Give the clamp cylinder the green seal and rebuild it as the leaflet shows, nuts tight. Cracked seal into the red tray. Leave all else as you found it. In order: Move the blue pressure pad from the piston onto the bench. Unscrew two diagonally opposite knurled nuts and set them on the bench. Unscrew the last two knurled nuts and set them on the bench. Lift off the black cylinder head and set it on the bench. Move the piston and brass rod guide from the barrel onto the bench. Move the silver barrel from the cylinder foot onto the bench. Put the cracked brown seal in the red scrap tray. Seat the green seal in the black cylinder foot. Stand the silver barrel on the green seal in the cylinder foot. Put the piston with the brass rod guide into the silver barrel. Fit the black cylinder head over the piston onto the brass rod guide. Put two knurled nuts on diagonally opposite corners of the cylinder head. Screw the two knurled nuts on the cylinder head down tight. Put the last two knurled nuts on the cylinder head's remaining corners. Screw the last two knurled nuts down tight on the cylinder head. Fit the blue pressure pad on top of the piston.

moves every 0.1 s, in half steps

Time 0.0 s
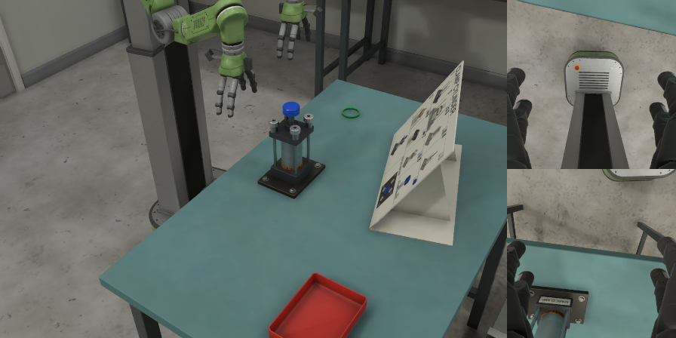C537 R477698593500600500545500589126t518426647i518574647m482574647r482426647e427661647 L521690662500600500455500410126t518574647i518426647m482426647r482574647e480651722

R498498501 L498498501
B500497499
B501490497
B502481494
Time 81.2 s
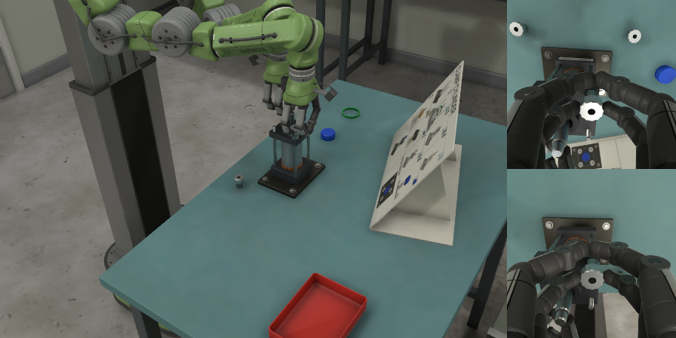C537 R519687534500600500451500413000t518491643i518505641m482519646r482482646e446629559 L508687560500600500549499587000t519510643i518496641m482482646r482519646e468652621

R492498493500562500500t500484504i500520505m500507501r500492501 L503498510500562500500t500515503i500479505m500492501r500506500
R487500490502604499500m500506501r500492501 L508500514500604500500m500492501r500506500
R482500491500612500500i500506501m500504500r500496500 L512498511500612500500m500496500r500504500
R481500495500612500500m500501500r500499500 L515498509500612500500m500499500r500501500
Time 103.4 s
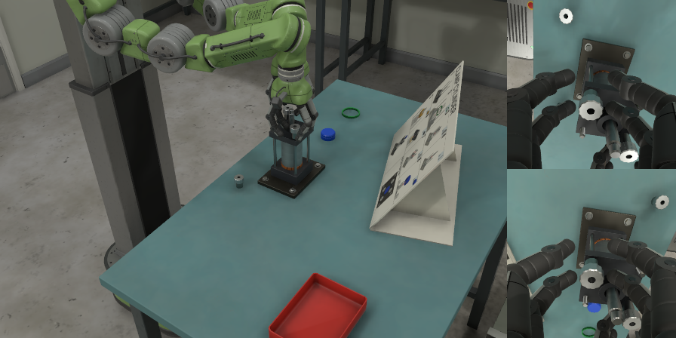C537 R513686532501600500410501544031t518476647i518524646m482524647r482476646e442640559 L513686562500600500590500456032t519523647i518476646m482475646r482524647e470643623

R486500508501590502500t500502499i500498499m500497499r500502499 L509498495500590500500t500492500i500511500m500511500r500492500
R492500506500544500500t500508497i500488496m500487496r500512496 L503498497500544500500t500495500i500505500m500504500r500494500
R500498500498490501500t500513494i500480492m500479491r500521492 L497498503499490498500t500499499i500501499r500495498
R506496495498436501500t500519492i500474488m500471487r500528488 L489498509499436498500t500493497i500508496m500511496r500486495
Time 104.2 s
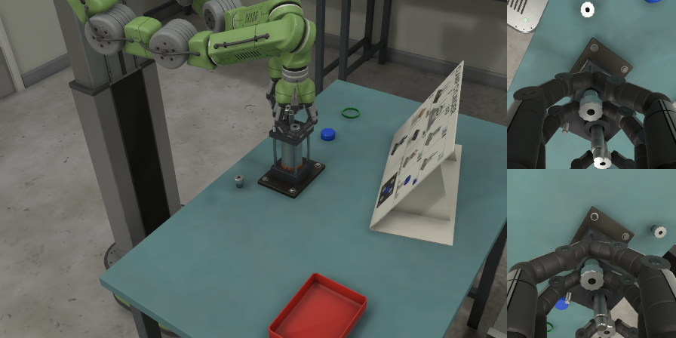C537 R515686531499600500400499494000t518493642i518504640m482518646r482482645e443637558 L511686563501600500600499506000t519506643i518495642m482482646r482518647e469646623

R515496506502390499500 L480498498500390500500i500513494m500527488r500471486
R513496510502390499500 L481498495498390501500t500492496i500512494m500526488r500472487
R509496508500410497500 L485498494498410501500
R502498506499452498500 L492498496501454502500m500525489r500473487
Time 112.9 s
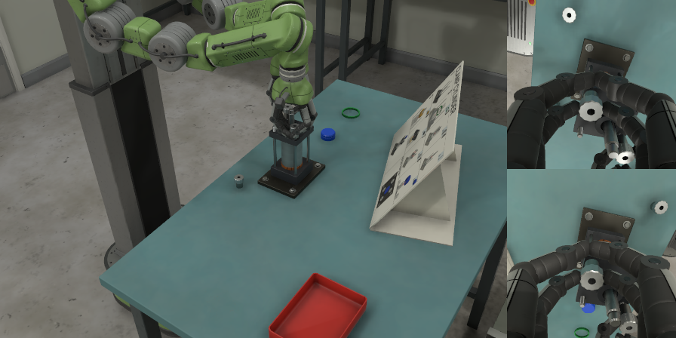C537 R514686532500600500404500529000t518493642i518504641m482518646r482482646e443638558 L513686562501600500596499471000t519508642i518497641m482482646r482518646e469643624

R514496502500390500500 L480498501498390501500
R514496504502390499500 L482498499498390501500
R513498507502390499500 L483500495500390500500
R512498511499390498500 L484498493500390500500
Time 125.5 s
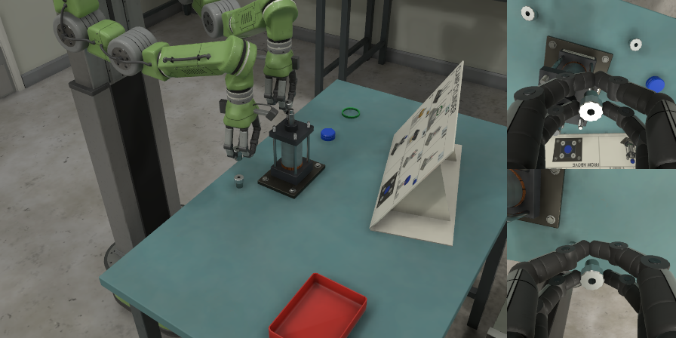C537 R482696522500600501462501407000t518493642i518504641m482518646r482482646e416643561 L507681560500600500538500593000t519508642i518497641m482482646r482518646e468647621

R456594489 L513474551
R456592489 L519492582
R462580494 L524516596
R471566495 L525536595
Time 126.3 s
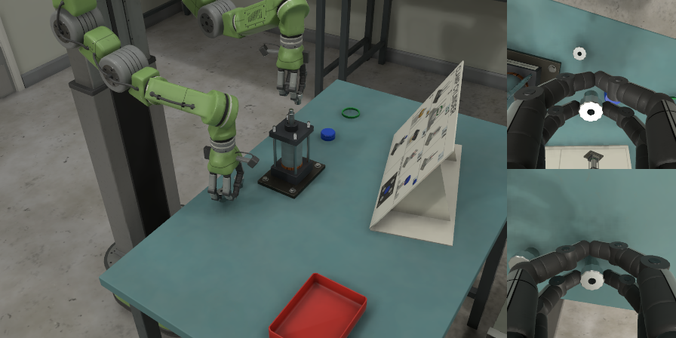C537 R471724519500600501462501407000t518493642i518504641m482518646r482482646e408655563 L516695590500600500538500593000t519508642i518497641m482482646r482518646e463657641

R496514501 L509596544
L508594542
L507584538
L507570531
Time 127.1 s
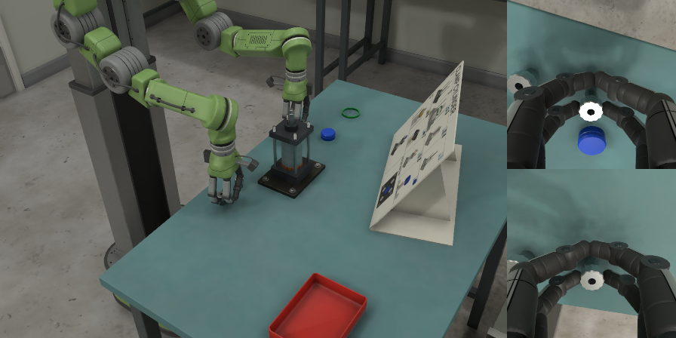C537 R471726519500600501462501407000t518493642i518504641m482518646r482482646e408655564 L519724601500600500538500593000t519508642i518497641m482482646r482518646e458669648

L498514501
hold
hold
hold
hold
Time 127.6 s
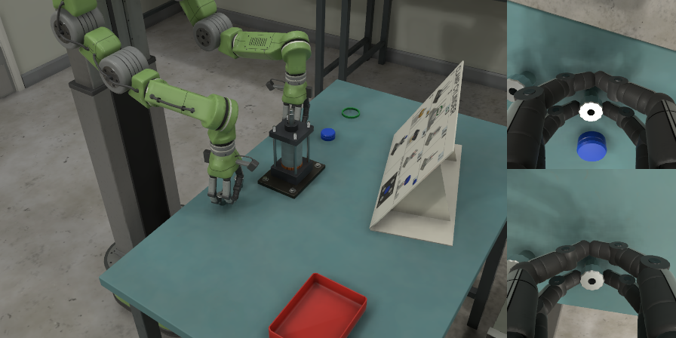C537 R471726519500600501462501407000t518493642i518504641m482518646r482482646e408655564 L519726601500600500538500593000t519508642i518497641m482482646r482518646e458669648

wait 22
R498498501t500506497i500490495m500475489r500525488 L498498501t500494497i500509496m500525489r500475489
Rt500497500i500502500m500487494r500513494 L498496501t500503501i500497501m500513495r500487495
Rt500484504i500517505m500503500r500497500 Lt500515504i500482505m500497500r500503500
R498494501t500480505i500523506m500509501r500490501 L498494501t500519504i500476506m500491501r500510501
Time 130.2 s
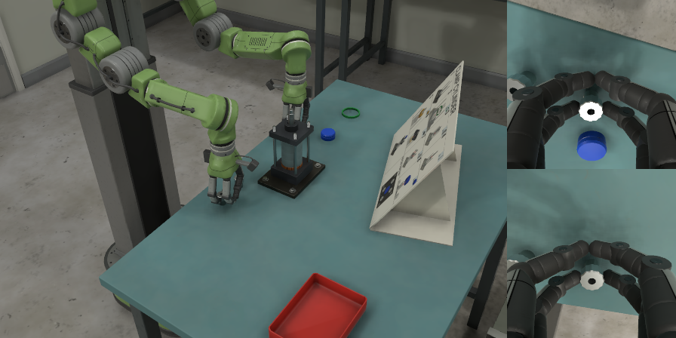C537 R471726519500600501462501407004t518488643i518508642m482519646r482481646e408655564 L519726601500600500538500593005t519513644i518492642m482481646r482519646e458669648

R498482501t500484503m500510501r500490501 L498482501i500480504m500490500r500510500
R498466501t500497501i500506502m500504501r500496501 L498466501500502500500t500503501i500494502m500497501r500503501
R504448502500508500500t500497500i500506500m500505500r500496500 L500452497500510500500t500499500i500499500m500500501r500500501
R508434504500520500500t500492500i500510500m500508500r500492500 L502446493500524500500t500499500m500502500r500498500
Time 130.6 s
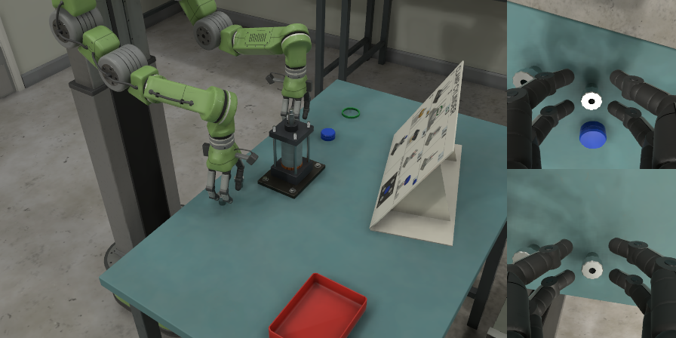C537 R471720519500600501460501408035t518474647i518526647m482527647r482473647e408653564 L519720601500600500540500591034t519525647i518475647m482474647r482526647e459668648

R519424508500548500500t500485500i500515500m500514500r500486500 L507448487500552500500
R528418513500576500500t500483500i500517500m500516500r500483500 L511454481500578500500
R535414515500590500500t500483500i500518500m500518500r500482500 L512458477501590502500
R538416516501592502500t500483500i500518500m500518500r500482500 L511460476501592502500
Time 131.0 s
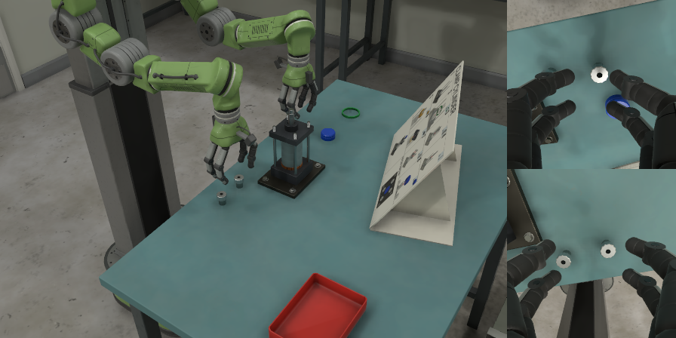C537 R476703522501600500422501438074t518454647i518545647m482545647r482455647e411649563 L521710597500600500579500561034t519525647i518475646m482475646r482525647e463663645

R541424516501590502500t500485499i500516499m500516499r500484499 L513458474500592500500
R543434519501590502500 L511458476500592500500
R549446522500590500500t500496500m500505500 L511458476500592500500
R558454525500590500500i500502500m500502500 L510458477500594500500
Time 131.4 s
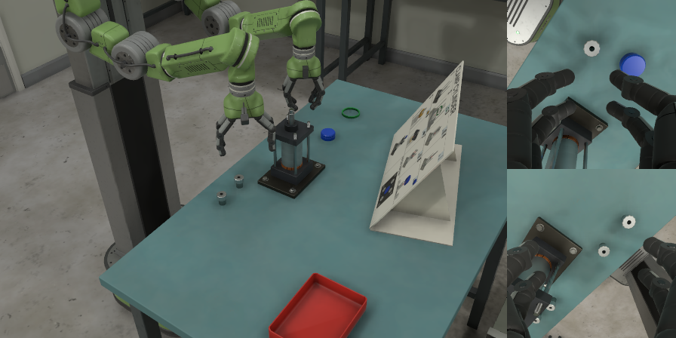C537 R486688525500600500400500500104t518440646i518560646m482560646r482440646e420644561 L524701591499600500600501497034t519525647i518475646m482475646r482525647e467656640

R569470529500590500500 L511458476499594498500
R576484537500586500500 L511460476499592498500
R575500555500560500500 L513460474500592500500
R569512570500530500500 L512458477500592500500
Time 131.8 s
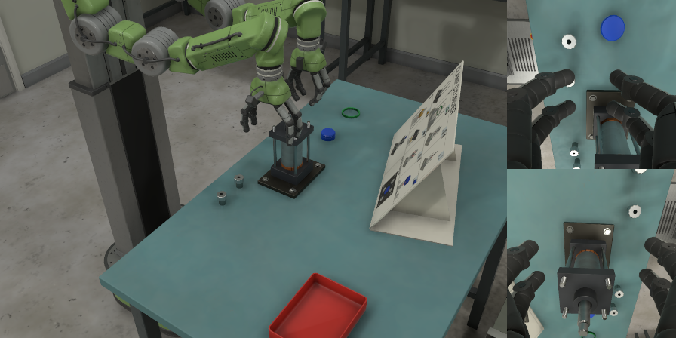C537 R502685533499600500417499555105t518439647i518561647m482561647r482439646e433642561 L527692586500600500575500434034t519525647i518475646m482475646r482525647e471648636

R557526575 L511458478500592500500
R545532569t500504500i500497500m500497500r500504500 L510458477500594500500
R526534546t500509500i500492500m500491500r500509500 L511458476500594500500
R510532522t500512500i500488500m500488500r500513500 L510456474499592498500
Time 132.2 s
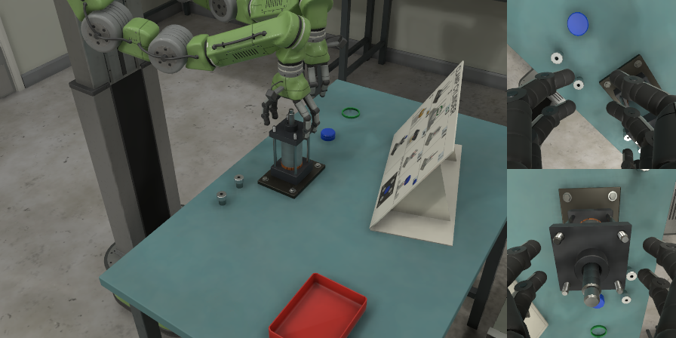C537 R513691546499600500419499559098t518444647i518558647m482557647r482443646e440644566 L530684581500600500516501401034t519525647i518475646m482475646r482525647e474638631

R501522507500500497500i500488500m500488500r500513500 L510458474499592498500
R497508500t500505500i500488500m500488500r500511500 L508460475500590500500
Rt500491500i500495500m500499500r500500501 L507466479500576500500
Rt500495500m500495500r500505500 L506472485500556500500
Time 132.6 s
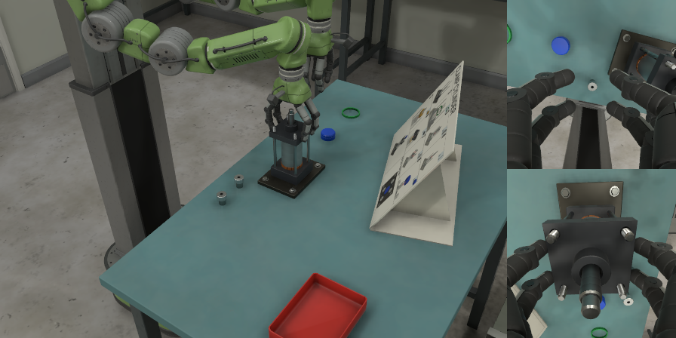C537 R513694547500600500419500559083t518449647i518548647m482548646r482451646e440645566 L532676575500600500454500411034t519525647i518475646m482475646r482525647e477629627

Rt500502500i500490500m500489500r500513500 L502484493500530500500
Rt500510500i500484499m500483499r500519499 L499494498500510500500
Rt500509500i500484499r500519499
Rm500484499
hold
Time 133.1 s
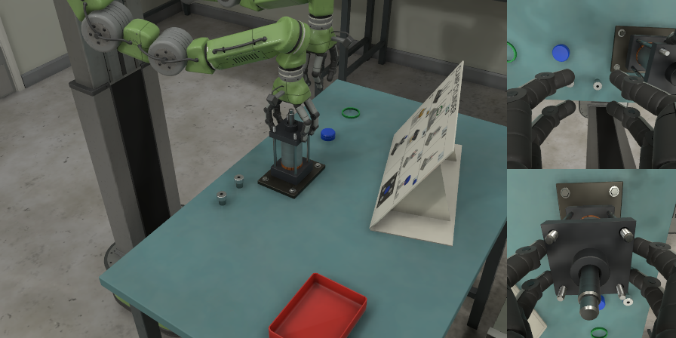C537 R513694547500600500419500559079t518450647i518546646m482546646r482452646e439645566 L533674574500600500443500418034t519525647i518475646m482475646r482525647e478627626

hold
L499500498
hold
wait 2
R497490500t500513500i500473497m500473497r500530496
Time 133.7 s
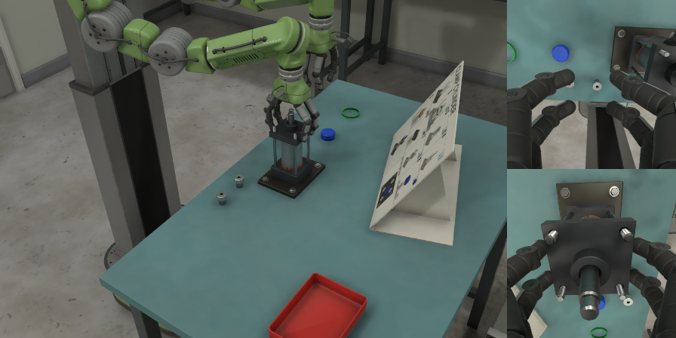C537 R513694547500600500419500559079t518450647i518546647m482546646r482451646e439645566 L533674574500600500443500418034t519525647i518475646m482475646r482525647e478627626

R497480500t500524498i500459491m500458491r500545490
R499464498t500526497i500458489m500457489r500547488
R499446498t500526497i500458489m500457489r500547488
R499424498i500457489
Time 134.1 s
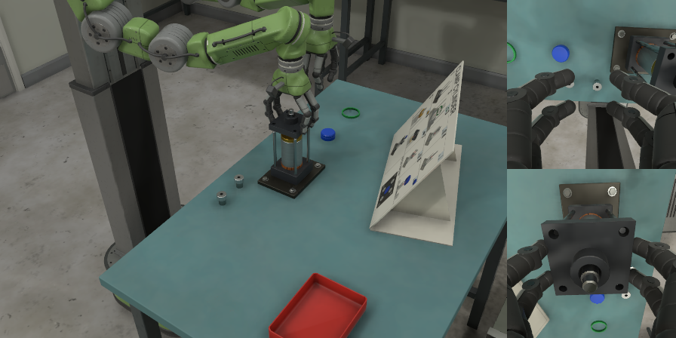C537 R513686547500600500419500559077t518451647i518545647m482545646r482452646e440643566 L533674574500600500443500418034t519525647i518475646m482475646r482525647e478627626

R496412495
R484418480
R468436457
R453468432
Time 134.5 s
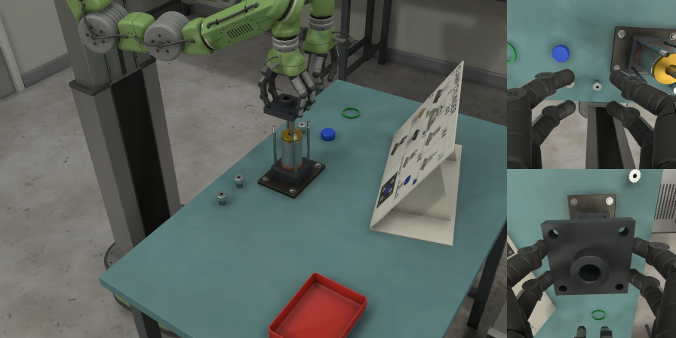C537 R509672541500600500419500559077t518451647i518545647m482545646r482452646e439634564 L533674574500600500443500418034t519525647i518475646m482475646r482525647e478627626

R442500415 L496498498
R442532415 L490494488
R451556426 L482486474
R465580446 L471480451
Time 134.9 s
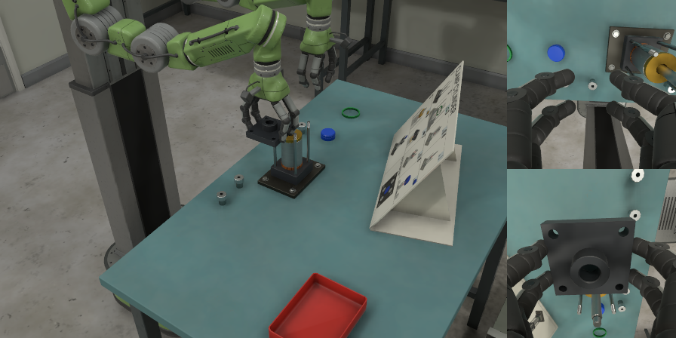C537 R498681524500600500419500559077t518451647i518545647m482545646r482452646e432638557 L531673570500600501443500418034t519525647i518475646m482475646r482525647e478626625

R474596464 L461478432
R481604477 L452486418
R485604481 L450496412497500500500
R485604481 L452512418
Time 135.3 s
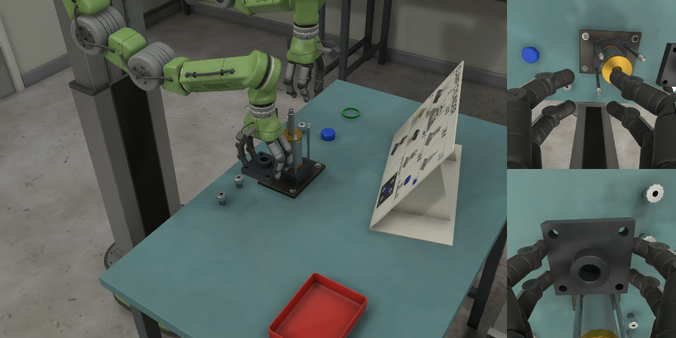C537 R495703518499600501419499559077t518451647i518545647m482545646r482452646e429650556 L521671552500600501443500418034t519525647i518475646m482475646r482525647e477624615

R486602483 L458526431
R487592487 L473544460
R490576490 L490554485t500497500i500502500m500502500r500497500
R495554497 L497554500t500495500i500505500m500505500r500495500
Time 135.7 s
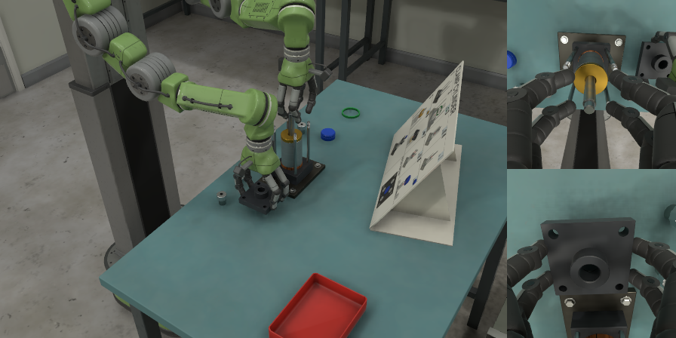C537 R492723515499600501419499559077t518451647i518545647m482545646r482452646e427656555 L517681544500600501443500418031t519523647i518476646m482476646r482523646e476628609

R498536501 L499540506t500495500
R498526501 L499520506t500495500i500505500m500505500r500495500
R498522501 Lt500495500i500505500m500505500r500495500
R498512501 L498498504t500495500i500505500m500505500r500495500
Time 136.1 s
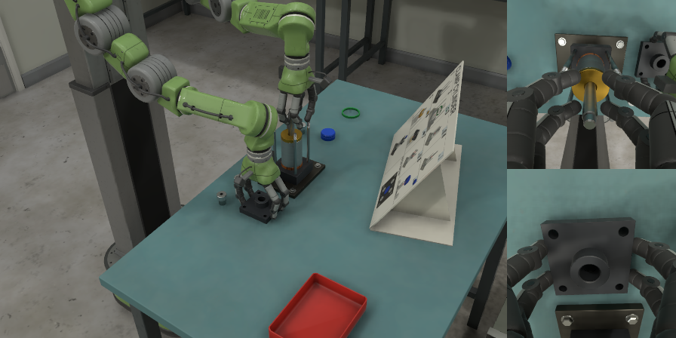C537 R492729514500600500419500559077t518451647i518545647m482545646r482452646e427657555 L517685544500600500443500418018t519517647i518482646m482482647r482517647e475631609

L498500504t500495500i500505500m500505500r500495500
Lt500495500i500505500m500505500r500495500
Lt500495500i500505500m500501500r500495500
Re502480499 Lt500495500i500505500m500499500r500500499
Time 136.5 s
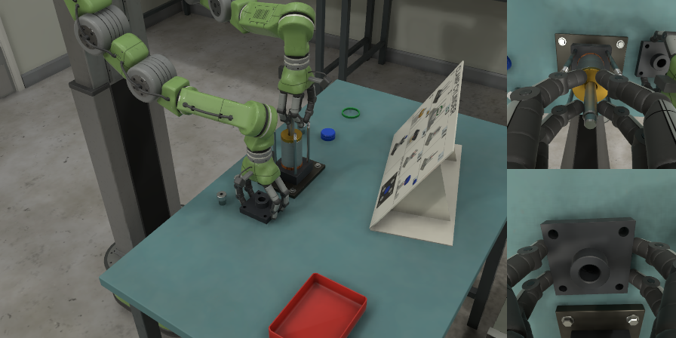C537 R492729514500600500419500559077t518451647i518545647m482545646r482452646e427657555 L517685544500600500443500418006t519510647i518488647m482484647r482514647e475631609

Re502480499 Lt500495500i500505500r500500499
Lt500495500i500505500
Li500505500
Lt500498499i500504498m500505498r500496499
Lt500490494i500515492m500518493r500484493
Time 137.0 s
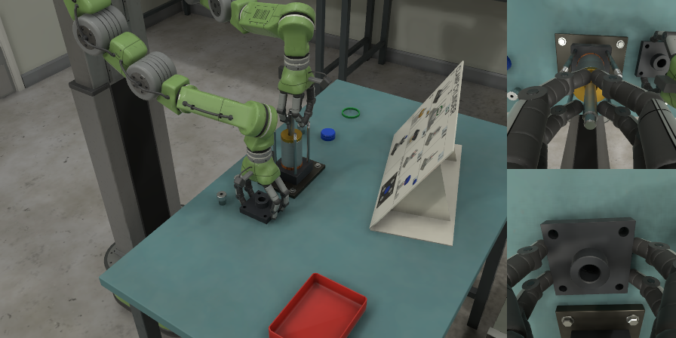C537 R492729514500600500419500559077t518451647i518545647m482545646r482452646e427655555 L517685544500600500443500418000t519506647i518492647m482484647r482515646e475631609

Lt500480488i500528482m500530484r500471485
Lt500475483i500535475m500537477r500463477
L500496503r500464477
L500494503
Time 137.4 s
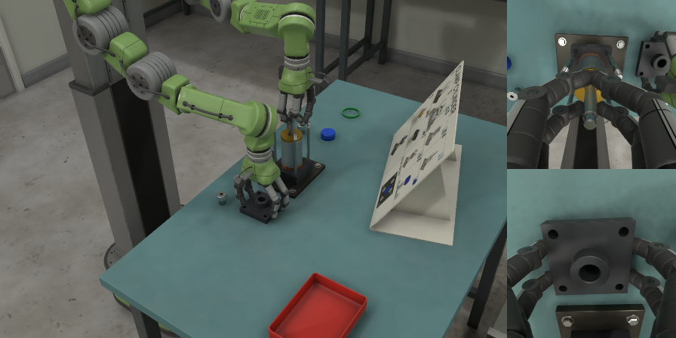C537 R492729514500600500419500559077t518451647i518545647m482545646r482452646e427655555 L517685544500600500443500418000t519504645i518494645m482487646r482512645e475631610

hold
Lt499477485
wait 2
L498488504
L498478504
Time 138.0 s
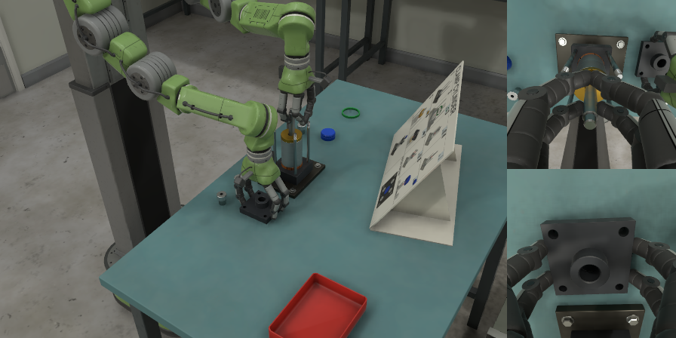C537 R492729514500600500419500559077t518451647i518545647m482545646r482452646e427655555 L517684544500600500443500418000t518504645i518494645m482487646r482512645e475631610

L500466503
Rt500520499i500467494m500467494r500537494 L500454503
Rt500507500i500489500m500488500r500513500 L498432501
Rt500499500i500501500m500501500r500499500 L497414503
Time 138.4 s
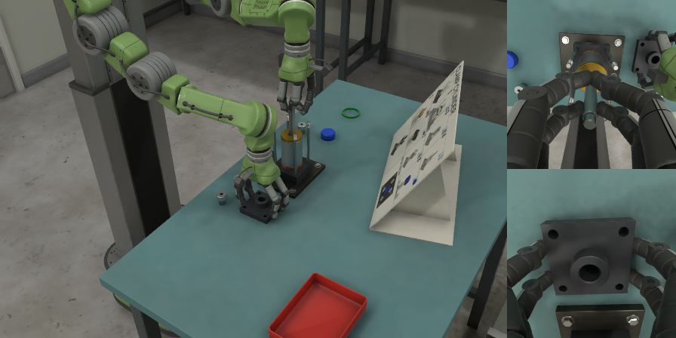C537 R492729514500600500419500559078t518451647i518545647m482546647r482452646e427655555 L517675544500600499443500418000t518504645i518494645m482487646r482512645e476626609

Rt500499500i500501500m500501500r500499500 L497406503
R497496503t500499500i500501500m500501500r500499500 L501404504
R497482503t500498500i500502500m500502500r500499500 L509412518
R500464503t500495500i500507500m500507500r500496500 L520428535
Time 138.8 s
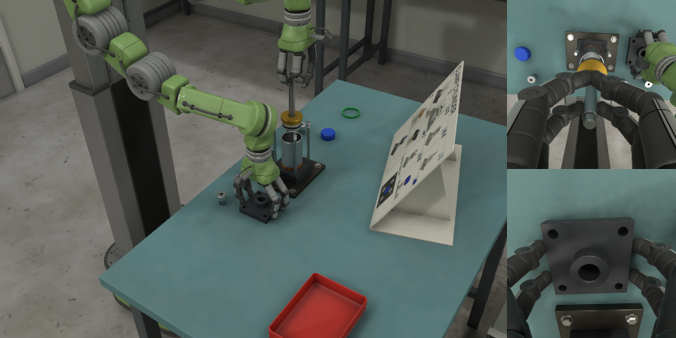C537 R492728515500600500419500559083t518448647i518548647m482548647r482449646e426655555 L518657545500600499443500418000t518504645i518494645m482487646r482512645e477614609

R500442503t500490500i500512500m500512500r500489500 L536470558
R501430504500498500500t500501500i500496500m500496500r500504500 L550510575
R504422512500490500500t500510500i500494500m500492500r500509500 L549550576r500465478
R509414518500480500500i500489500m500489500r500512500 L543572563e515558532
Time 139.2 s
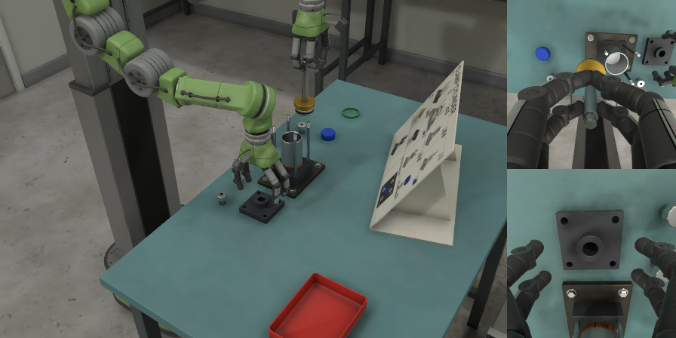C537 R493714515501600500418501557086t518447647i518549647m482549647r482449647e426653556 L527657559500600499443499418000t518504645i518494645m482487646r482512645e479615617

R514404524500468500500t500505499i500496500m500495500r500505500 L530588547
R518394529501462502500i500496500m500497500r500504500 L523594538
R523394538500458503500t500495500i500499500m500499500r500501500 L518596532
R529402551500454503500t500504500i500487499m500487499r500514499 L517596530
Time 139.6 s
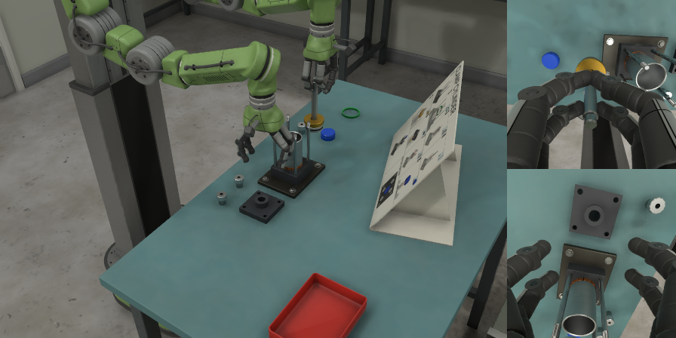C537 R497694521501600499406501534077t518451647i518544647m482544647r482455647e429645557 L534678567500600500443500418000t518504645i518494645m482487646r482512645e480630622

R541426570501450502500t500502500i500499500m500499500r500501500 L514584527
R550452585500450500500t500505500i500497500m500497500r500503500 L512568521
R555482591500454500500i500505500m500506500r500495500 L507550515
R552508587501460502500t500502500m500504500e537484530 L502534509
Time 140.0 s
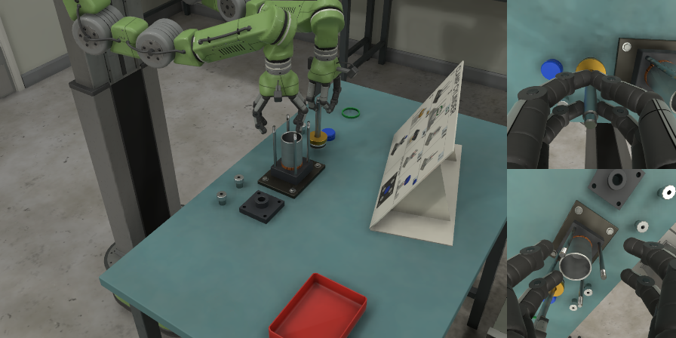C537 R507683538500600499400500499069t518455647i518540647m482540647r482460646e435637563 L537694572500600500443500418000t518504645i518494645m482487646r482512645e480638625

R536532564502472499500r500497500e525498521 L500524503
R520550538502484499500 L497520500
R505564516i500501500 L496510501
R498564504500498497500t500503500i500497500m500497500r500503500
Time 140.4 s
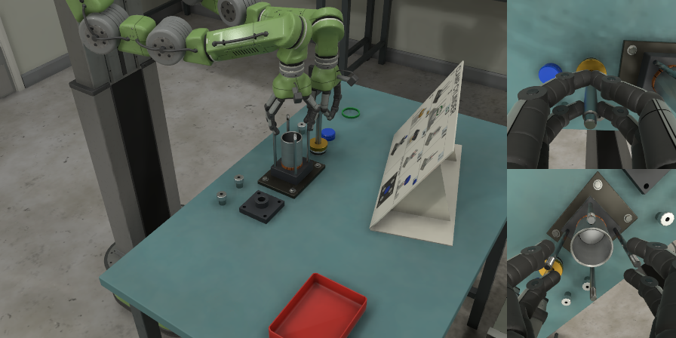C537 R513693547499600500401499484071t518456647i518543647m482543647r482457646e439639566 L537699572500600499443500418000t518504645i518494645m482487646r482512645e480641625

R494556499t500508500i500491500m500492500r500509500
R497542500t500512500i500488500m500488500r500512500
R498522501t500512500i500488500m500488500r500512500
Rt500512500i500488500m500488500r500512500
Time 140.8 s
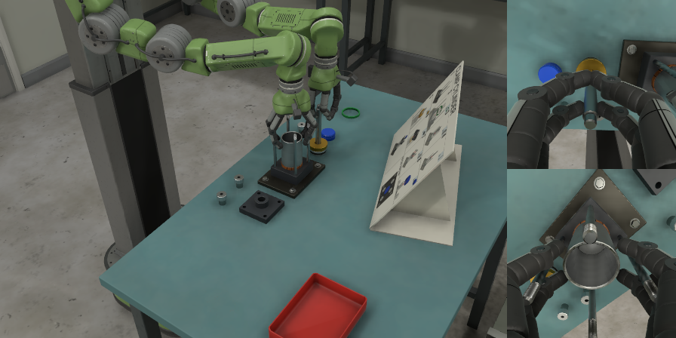C537 R513702547500600500401500484048t518468647i518532647m482533647r482468647e438643566 L537699572500600500443500418000t518504645i518494645m482487646r482512645e480641625

R497500500t500503499i500496499m500496499r500504499
Rt500511497i500483496m500484496r500516496
Rt500521492i500468487m500470488r500529488
Rt500528489i500460482m500462483r500538483
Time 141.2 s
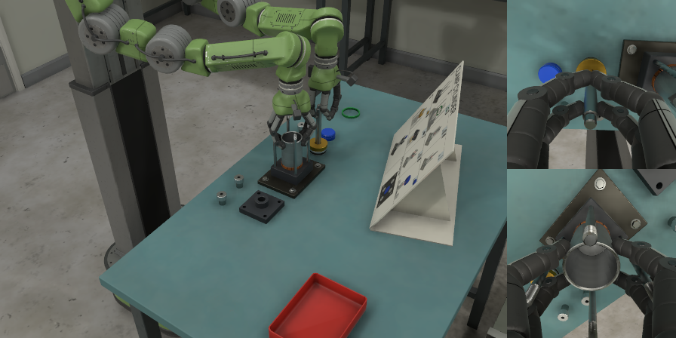C537 R513703547500600500401500484038t519473646i518527646m482526646r482474646e438644566 L537699572500600500443500418000t518504645i518494645m482487646r482512645e480641625

Ri500462482
Rm500465484
R497496503t499523491i500466485m500468486r500533486 Lt500477485i500534476
R497488503t499519494i500471489m500473490r500528490 Lt500487491i500523485m500526486r500475486
R497480503t499516495i500475491m500477492r500524492 L497494500t500507499i500499497m500505497r500496497
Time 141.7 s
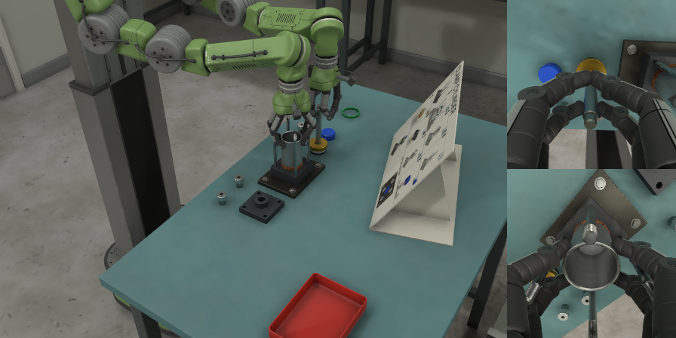C537 R513702547500600500401500484037t519473646i518527646m482526646r482474646e438643566 L537699572500600500443500418000t518504645i518494645m482487646r482512645e480641625

R497466500t499514496i500478493m500480494r500521494 Lt500521502i500481502m500489501r500512501
R497450500t499513496i500480494m500482495r500519494 L498492501t500520502i500479503m500486501r500515501
R497430500t500512496i500481494m500484495r500518494 L497480503m500485501r500515501
R497414500t500512497i500482495r500517495 L497468503m500493500r500507500
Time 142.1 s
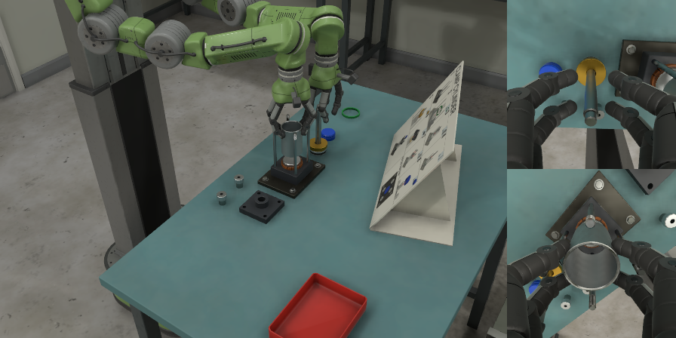C537 R513692547501600500401500484038t519473646i518527646m482526646r482473646e438639566 L537698572500600500443500418032t518525647i518477647m482475647r482525646e480640625

R498406501t500511497i500483495m500485496r500516495 L497450503i500497500m500499500r500501500
R497404500i500484495m500486496 L494438505t500503500i500496500m500499500r500501500
R490408490r500515495 L485442523500488500500t500508500i500491500m500493500r500507500
R480418478t499510497m500487496 L469456545500474500500m500493500
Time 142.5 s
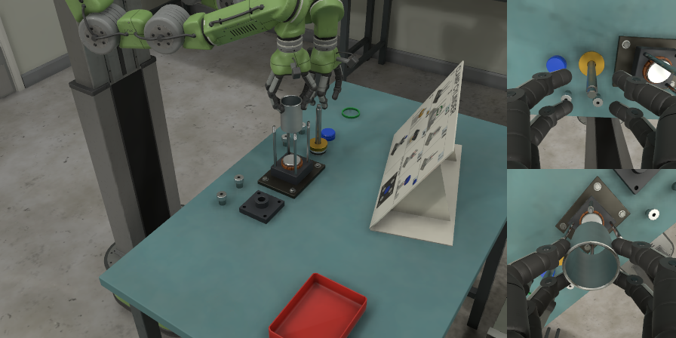C537 R513673546501600500401501484039t519472646i518527646m482526646r482473646e439629566 L536686574500600499446499416043t518530647i518471647m482471647r482529646e479636626

R458450451i500484496r500515496 L453472569501460502500
R438480426 L441482586501450502500
R427502415 L434488594501446502500
R428508414 L436488593504444502500
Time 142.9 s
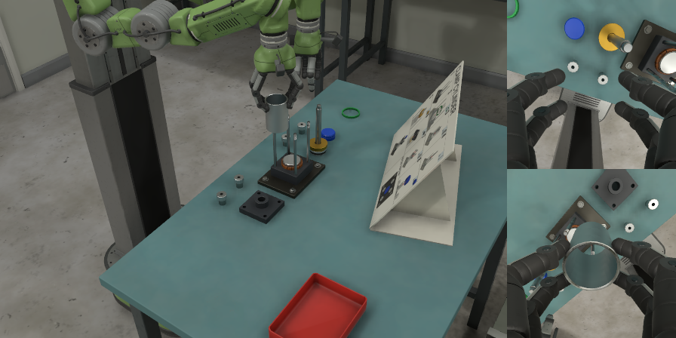C537 R502667533501600500401501484039t519472646i518527646m482527646r482473646e432626561 L525681590501600498476498403052t518534646i518466647m482466646r482534646e467639640

R432526416e481502482 L440490589504448502500e443514556
R439544421e483498485 L449492580503454503500e449520548
R446562433e481498489 L461494560503464503500e464512534
R452574441e475564482 L473496540503476503500
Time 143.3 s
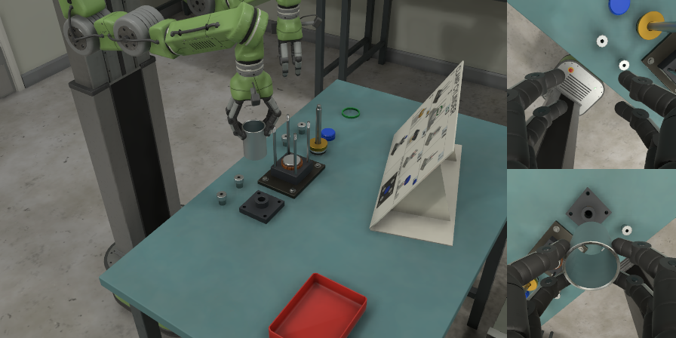C537 R489676516500600500401500484039t519472646i518527646m482527646r482473646e424627556 L515679607501600499509498400052t518534646i518466647m482466646r482534646e456643651

R456584448 L485500523503488503500
R458592451
R462586453
R459590456
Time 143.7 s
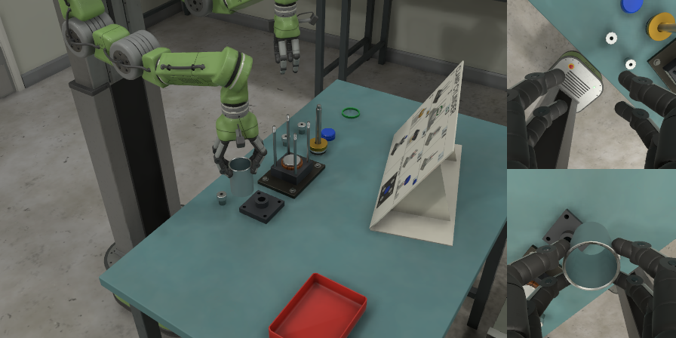C537 R480695505500600501401500484039t519472646i518527646m482527646r482473646e420641552 L513679609500600499515499401052t518534646i518466647m482466646r482534646e454643652

R466580461
R472568468i501485496m501488497r501514497
R482550481
R490538490
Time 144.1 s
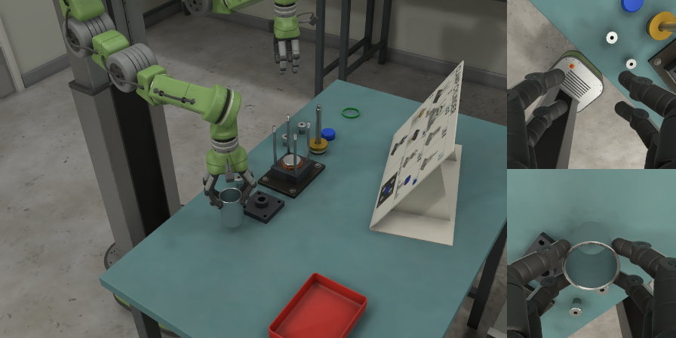C537 R474710498500600501401500484039t519472646i518528646m482527646r482473646e418648550 L513679609500600500515500401052t518534646i518466647m482466646r482534646e454643652

R496528498i501485496m501487497r501514496
R497524500i501485496m501487497r501514496
R498512501i501485496m501487497r501514496
Ri501485496r501514496
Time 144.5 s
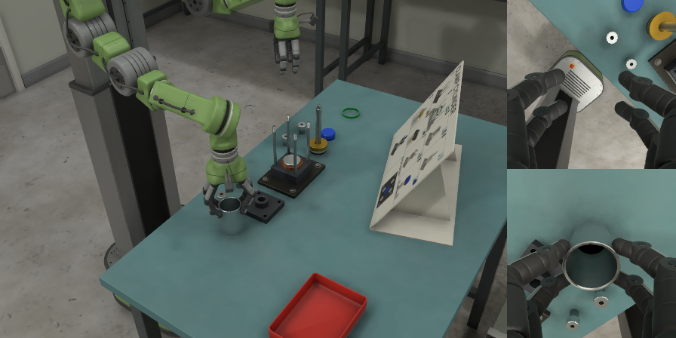C537 R474715497500600500401500484039t519472646i518528646m482527646r482473646e417650550 L513679609500600500515500401052t518534646i518466647m482466646r482534646e454643652

hold
hold
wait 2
R501500502 L498500501
hold
